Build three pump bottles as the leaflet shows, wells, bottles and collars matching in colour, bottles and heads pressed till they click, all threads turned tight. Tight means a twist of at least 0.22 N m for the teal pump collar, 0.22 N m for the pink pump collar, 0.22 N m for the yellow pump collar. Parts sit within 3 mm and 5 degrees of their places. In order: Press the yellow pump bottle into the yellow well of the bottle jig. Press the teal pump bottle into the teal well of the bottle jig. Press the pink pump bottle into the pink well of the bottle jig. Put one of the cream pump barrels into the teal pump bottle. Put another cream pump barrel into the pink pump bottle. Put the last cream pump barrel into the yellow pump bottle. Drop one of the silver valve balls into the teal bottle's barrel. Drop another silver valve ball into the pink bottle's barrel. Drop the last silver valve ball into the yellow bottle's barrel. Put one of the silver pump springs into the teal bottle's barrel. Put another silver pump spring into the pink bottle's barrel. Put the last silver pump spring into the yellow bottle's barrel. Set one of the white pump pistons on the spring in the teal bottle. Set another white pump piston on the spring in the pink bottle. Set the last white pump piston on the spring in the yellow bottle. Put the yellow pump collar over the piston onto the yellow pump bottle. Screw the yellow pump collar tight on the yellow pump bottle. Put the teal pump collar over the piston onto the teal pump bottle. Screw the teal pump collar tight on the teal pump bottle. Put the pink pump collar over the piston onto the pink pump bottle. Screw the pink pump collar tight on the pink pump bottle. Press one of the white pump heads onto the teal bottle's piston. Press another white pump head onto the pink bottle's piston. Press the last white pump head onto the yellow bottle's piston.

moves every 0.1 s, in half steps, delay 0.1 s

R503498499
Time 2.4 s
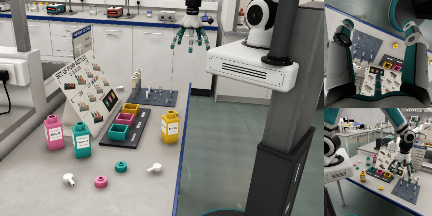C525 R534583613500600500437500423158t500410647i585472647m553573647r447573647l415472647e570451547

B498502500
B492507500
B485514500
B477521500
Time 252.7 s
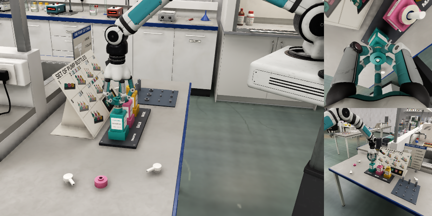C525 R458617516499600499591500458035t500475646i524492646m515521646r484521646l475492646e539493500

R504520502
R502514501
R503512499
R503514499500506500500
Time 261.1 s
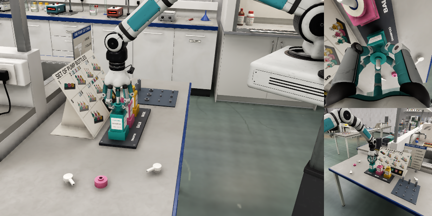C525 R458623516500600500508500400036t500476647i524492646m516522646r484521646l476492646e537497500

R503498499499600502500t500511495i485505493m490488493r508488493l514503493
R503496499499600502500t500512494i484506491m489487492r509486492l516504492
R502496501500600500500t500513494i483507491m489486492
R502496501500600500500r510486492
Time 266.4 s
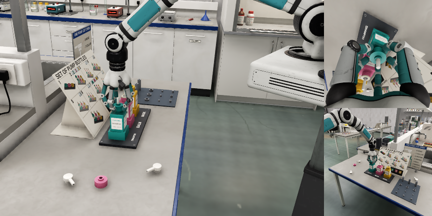C525 R458623516500600500420499560048t500468647i530490647m519526647r481526646l469490646e537497500

R502496501500400500500
R504498500500400500500
R504498500500400500500
R503498499500400500500
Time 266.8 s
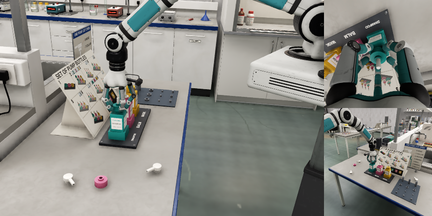C525 R458623516500600500402500478048t500468647i530490647m519526647r481526646l469490646e537497500

R502496501500400500500
R504496500502400501500
R504498500502400501500
R503498499500398500500
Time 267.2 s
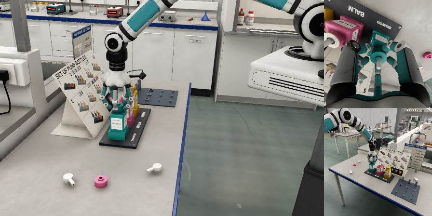C525 R458623516500600500445500416048t500468647i530490647m519526647r481526646l469490646e537497500

R502498501500400500500
R502498501500424500500t500505499i497501500m498497500r502498500l503501500
R504498500500464500500t500506499i495501500m497496500r503496500l504501500
Rt500506500m497496500l504501500
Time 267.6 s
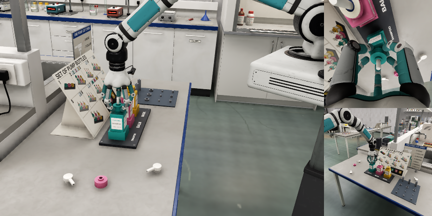C525 R458623516500600500507500400048t500468647i530490647m519526647r481525646l469490646e537497500

Rt500504500i495502500m497496500r503496500l504502500
Rt500499500i496502500m497496500r500500499l504502500
R502496501500500500500i499501500m500499500r500500499l504502500
Rt500505498i495502497m497496497r504495497l504501498
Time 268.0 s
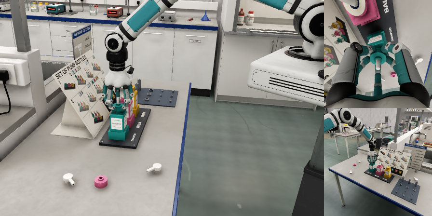C525 R458623516500600500516500401039t500474647i525492647m516522647r483523647l474492647e537497500

R503498499t500510496i488504494m492490494r508489495l511503494
Rt500514494i482506490m488484490r512484491l517505490
Rr511484491l517506491
R502496501500522500500
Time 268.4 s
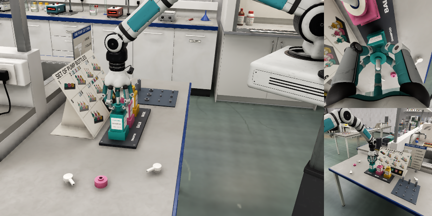C525 R458623516500600500516500401036t500475646i524492646m516521646r484522646l475492646e537497500

R502496501500564500500
R503496499500592500500l516506492
R503498499500600500500
R502498501502600501500
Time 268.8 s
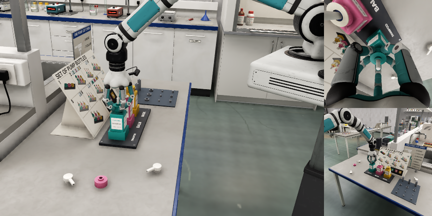C525 R458623516500600500475500403035t500475646i524492646m516521646r485522646l476492646e537497500

R502496501502600501500
R502496501499600502500
R502498501499600502500
R502496501500602500500
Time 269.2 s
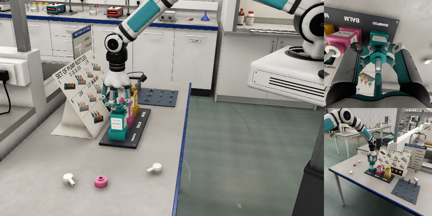C525 R458623516500600500415500448035t500475646i524492646m516521646r485522646l476492646e537497500

R502496501500602500500
R502498501499600502500
R501498503499600502500
R501496503500600500500
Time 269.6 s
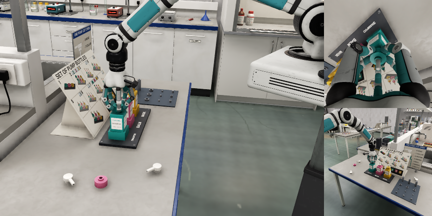C525 R458623516500600500403500523035t500475646i524492646m516520646r485522646l476492646e537497500

R501496503500600500500t500513494i483507492r509484492l515506493
R501498503502600501500
R503498504502600501500
R504498502500600500500
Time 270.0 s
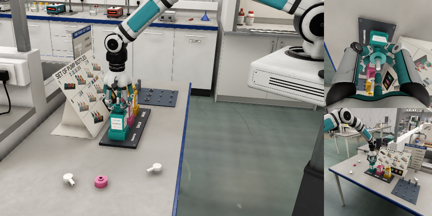C525 R458623516500600500438500579035t500475646i524492646m516520646r485521646l476492646e537498500

R503498504499602502500
R503498504500602500500
R504498502500600500500i484508491m489487492r510484491l516506492
R504498502502600501500
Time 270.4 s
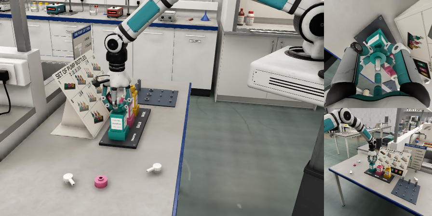C525 R457623516500600500521500598035t500475646i523492646m515520646r484521646l475492646e537498500

R505498503502600501500
R504498502500600500500
R504498502500600500500
R504498502500600500500
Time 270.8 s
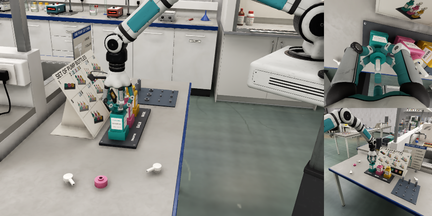C525 R457624516500600500583500556035t500475646i523493646m515521646r484521646l475491646e537498500

R504498500500588500500
R504498500500550500500
Ri484506492l516507492
hold
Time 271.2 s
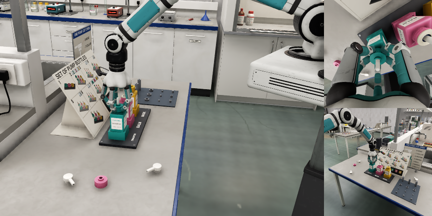C525 R457624516500600500600500501035t500475646i523493646m515521646r484521646l475491646e537498500

hold
Rt500509496i489504495m493491495r507489494l510505495
Rt500502499i497501499m498498499r502497499l503501499
Rt500499500i501500500m500501500r500501500l499500500
hold
Rt500499500m500501500r500501500
Ri501500500m501501500r499501500l499500500
Rt500497500i503499500m502503500r498503500l497499500
Rt500496500i504499500r498503500l496499500
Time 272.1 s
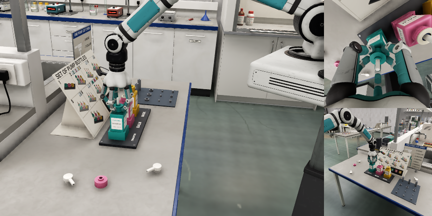C525 R458624516500600500600500499040t500473647i526492647m516523647r483523646l473491647e537498500

Rr499501500
R502496501i503499500m501501500l499500500
R502496501502488501500t500499500r500501500
R504496502502450501500r500501500
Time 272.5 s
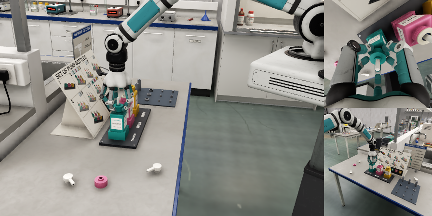C525 R458624516500600500600500499046t500469647i529491647m518525647r481525646l470490647e537498500

R503496499500416500500
R503498499500402500500m501500500l499500500
R503498499500400500500
R504498502500400500500
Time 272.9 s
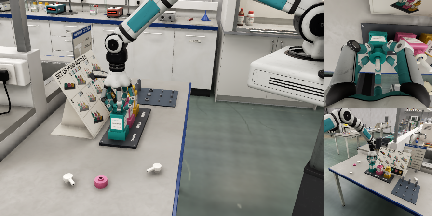C525 R458624516500600500586500551047t500468647i530490647m518525647r481526646l470490647e537497500

R504496502500400500500
R504498500500400500500
R503498499500400500500
R502498501500400500500
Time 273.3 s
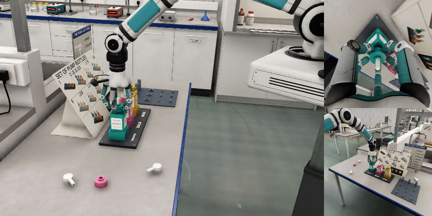C525 R458624516500600500516500599047t500468647i530490647m519525647r481526646l469490647e537497500

R502496501500400500500
R503496499500400500500
R503496499500400500500
R504498500500400500500
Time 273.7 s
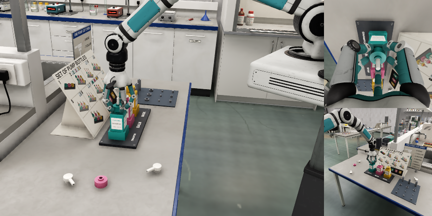C525 R458623516500600500443500582047t500468647i530490647m519525647r481526646l469490647e537497500

R504498502500400500500
R502498501500398500500
R502498501500398500500
R503498499500400500500
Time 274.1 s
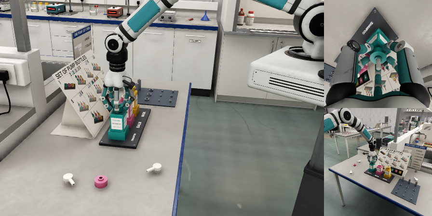C525 R458624516500600500404500527047t500468647i530490647m519525647r481526646l469490647e537497500

R503496499500400500500
R503496499500400500500
R504498500500400500500
R504498500500400500500
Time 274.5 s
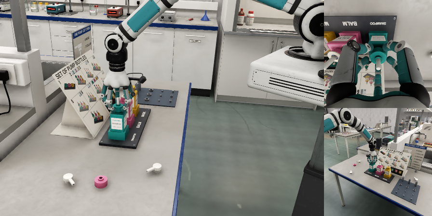C525 R457623516500600500412500452047t500468647i530490647m519525647r481526646l469490647e537497500

R504498502500400500500
R502498501502400501500
R503498499502400501500
R503496499500404500500t500501500i498500500m499499500r500499500l501501500
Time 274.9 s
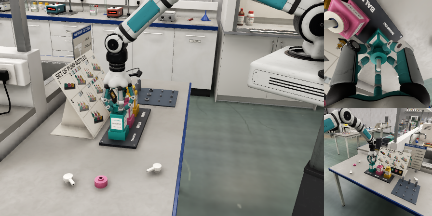C525 R458624516500600500480500402047t500468647i530490647m519525647r481526646l469490647e537498500

R504496500500438500500t500505500i495501500m497496500r503496500l505502500
Ri495502500
Rt500505500i495502500m497496500r503496500l505501500
Rt500505500i495502500m497496500r503496500l505502500
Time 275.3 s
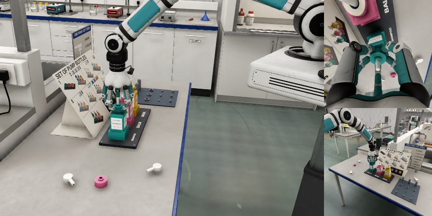C525 R458623516500600500517500401041t500472647i527491647m517523647r483523647l473491647e537497500

R502498501500500500500t500502499i497501498m497497498r502497498l504501498
Rt500506497i490503495m493491495r506491495l510503495
Rt500511494i484505491m489486491r510486491l516505491
R502498501500506500500t500512494i483506491m488485490r511485491l517506491
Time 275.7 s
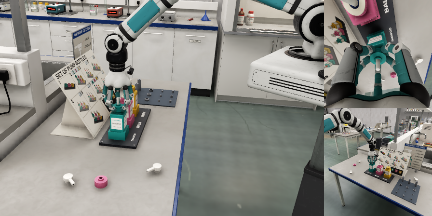C525 R458624516500600500517500401037t500475646i524492646m516521647r484522646l475492646e537498500

R502496501500540500500
R503496499499580502500l516505492
R503496499499600502500
R502496501500604500500
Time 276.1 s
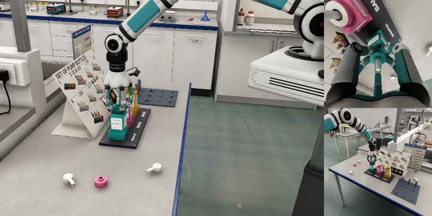C525 R458624516500600500476500403035t500475646i524492646m516521646r485521646l476492646e537498500

R502496501500604500500
R502496501500604500500
R502496501500604500500
R502496501500604500500
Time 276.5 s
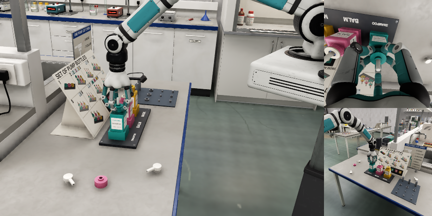C525 R458624516500600500413500450035t500475646i524492646m516521646r485521646l476492646e537498500

R502496501502604501500
R502496501502604501500
R502496501499604502500
R503496504499604502500
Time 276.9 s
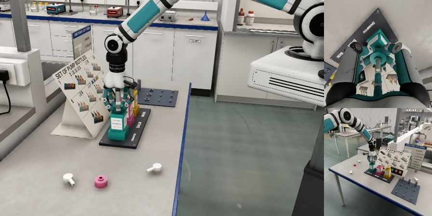C525 R458624516500600500402500517035t500475646i524492646m516521646r485521646l476492646e536498500

R503496504500604500500
R501496503500604500500
R504496502500604500500
R504496502502604501500
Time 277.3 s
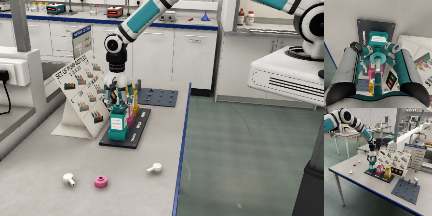C525 R458624516500600500452500588035t500475646i524492646m516521646r485521646l476492646e536498500

R504496502502604501500
R504496502500604500500i484508491r510487492l515506492
R504496502500600500500
R504496502500586500500
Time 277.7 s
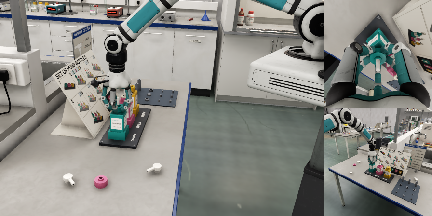C525 R458624516500600500530500595035t500475646i524492646m516521646r485521646l476492646e536498500

R504496502500572500500
R504496502502556501500
R504496502502540501500
R504496502500522500500i485507492
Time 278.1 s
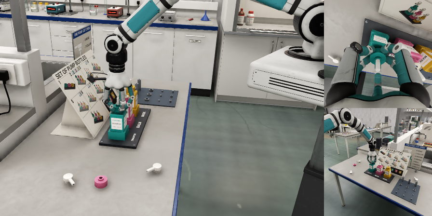C525 R457624516500600500572500569035t500475646i524492646m515521646r484521646l476492646e536498500

hold
hold
R504496502500516500500
R504496502500532500500
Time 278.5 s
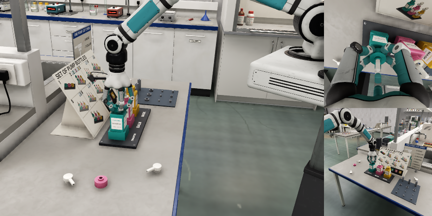C525 R457624516500600500578500563035t500475646i524492646m516521646r485521646l476492646e536498500

R504496502500536500500
R504496502502530501500
R504496502502518501500i485509492l516504492
hold
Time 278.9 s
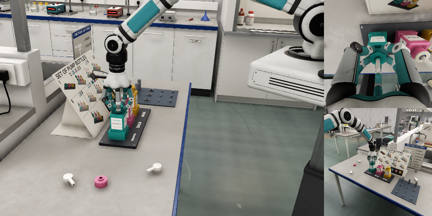C525 R457624516500600500590500544035t500475646i523491646m516520646r486522646l475493646e536498500

hold
R504496502500518500500r508485492l516502492
R504496502500534500500
R504496502500536500500i486511491m487487491r507485492
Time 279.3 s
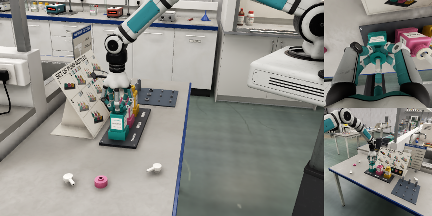C525 R457624516500600500594500534035t500475646i523491646m517520646r486522646l475494646e536498500

R504496502500532500500i486512492m486489492r506484492l517500493
R504496502500520500500m485490492r505483492l518498492
Ri487513492m484491492r504482492l519496492
hold
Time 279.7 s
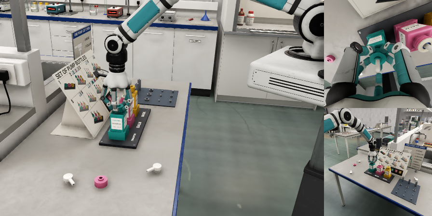C525 R458624516500600500599500517035t500475646i523490645m518518646r488523646l474495646e536498500

Rt500512494i488514492m483492492r503482492l519495492
Rt500509496i491510495m487493495r503486495l514500495
Rt500503498i497503498m496498498r501495498l505499498
Rt500499500i500498500m501500500r500501500l500501500
Rl500499500
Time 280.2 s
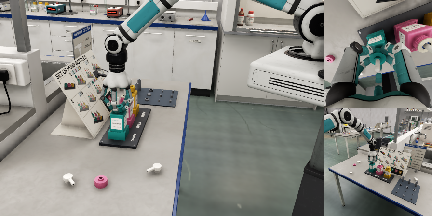C525 R458624516500600500599500517036t500475646i523492646m517519646r487523646l474495646e536498500

Ri500499500m501501500l500499500
Rt500499500i501500500r499500500
Rt500497500i503499500m502503500r498502500l498498500
Rt500497499r497503499l497498499
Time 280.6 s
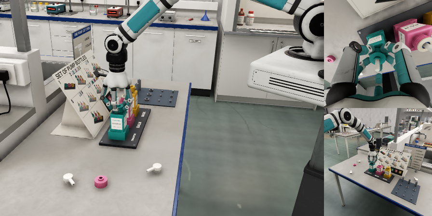C525 R458624516500600500599500516039t500473646i524490646m519520646r487525646l472495647e536498500

Rt500498500r498502500
Rt500499500i502500500m500502500r499500500l499499500
R504498500500492500500t500499500i503500500m499503500r498499500l500498500
R504496500500456500500t500499500i503501500r498499500l500497500
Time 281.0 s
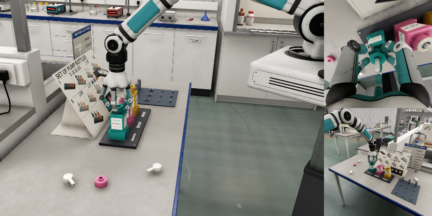C525 R458624516500600500599500517045t500470646i527489646m520523646r484527646l469493646e536498500

R503496499500418500500t500499501i502501501l500498501
R503498499500402500500t500499501m499502501r498500501
R503498499500400500500
R504496500500400500500m500501500l501499500
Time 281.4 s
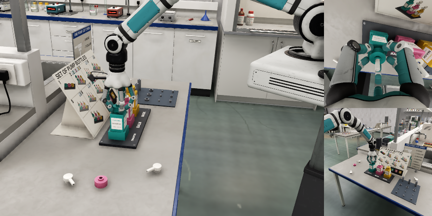C525 R458624516500600500578500563047t500469647i530490647m519525646r482526646l469491647e536498500

R504496502500406500500t500502500i498501500m499498500r501499500l502500500
R502498501499442502500t500505500i495502500m497495500r503496500l506501500
R502498501499480502500t500505500i495502500m497496500r503496500
Rt500505500i495502500m496496500r503496500l506502500
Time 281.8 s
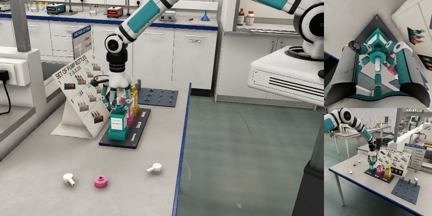C525 R458624516500600500525500597044t500470647i528491647m518524647r482525647l471491647e537498500

Rt500501500i495501500m497496500r503495500l501500500
Rt500504498i495501498m497496498r502496498l506502497
Rt500509496i489503495m494491495r506491495l513504494
Rt500511495i487504493m493490494r507490494l515505493
R503496499500504500500
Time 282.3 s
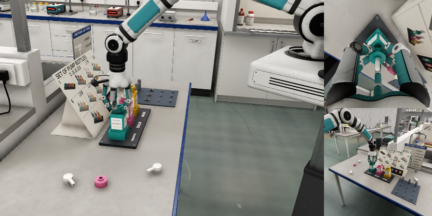C525 R458624516500600500524500597036t500473647i524492647m515520647r485521646l474491647e537498500

R504496500500518500500
R504496500500530500500
R502496501500534500500t500511495i486506493m490490493r506488494l515503493
R502496501500532500500t500512495i485508492m487490492r506486493l517502492
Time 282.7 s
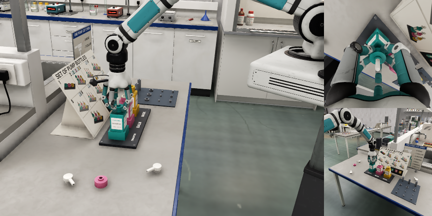C525 R458624516500600500535500594036t500474647i524490647m517519646r487522646l475494647e537498500

R502496501500520500500t500513494i484510491m485489491r506483492l519500491
Ri485512491m484490491r505483492l520498491
R504496500i486513491r504482492l520496491
Ri486514491m484491492l521496491
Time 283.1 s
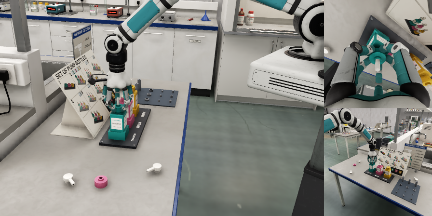C525 R457624516500600500548500588035t500474646i522489646m518518646r488523646l474496646e536498500

hold
Rt500510496i488507494m487493494r503486494l515501494
Rt500503498i496504498m496498498r501495498l506499498
Rt500499500i501500500m501500500r500501500l500499500
Rl500499500
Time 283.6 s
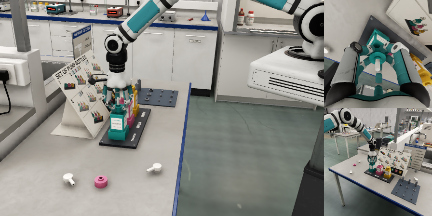C525 R458624516500600500548500588036t500474647i522488646m518518646r488523646l474496647e536498500

Rm500501500r499500500l499499500
Rt500499500i500501500r499500500
Rt500497500i503500500m500503500r498502500l497499500
Rt500496499i504500499m501504499r497503499l496499499
Rt500497500r498503500
